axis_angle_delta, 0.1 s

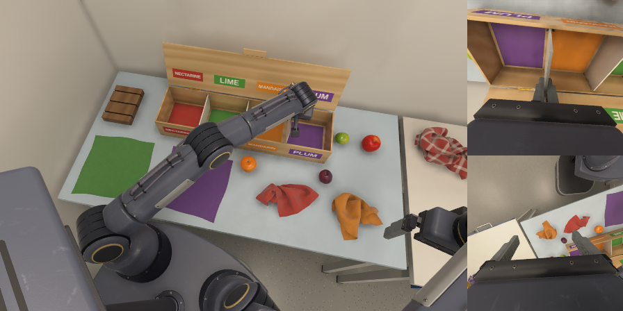R 305 -419 472, 0 0 -100, 0 100 0, 110. L 688 -77 149, 33 9 -94, -26 97 0, 3. Base. Camera 92 -141 1003, 39 19 -90, 44 -90 0

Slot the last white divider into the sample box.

right position: 0.0 0.0 0.0; rotation: -0.74 -0.67 -0.03 0.1
left position: 0.0 0.0 -0.5; rotation: 0.09 -0.94 0.33 0.1; gripper: 0.0
base: 0.0 0.0 0.0
